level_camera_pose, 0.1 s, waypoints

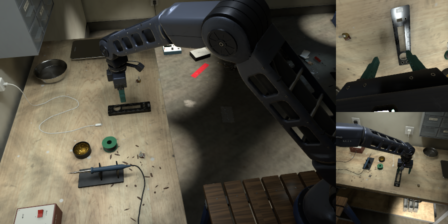R -189 755 796, 0 100 0, 18 0 -98, 74. Camera 823, 0 74 67, 100 0 0
R453689449500600500518500402074

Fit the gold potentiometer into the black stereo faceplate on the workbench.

R449689440500600500516500401074
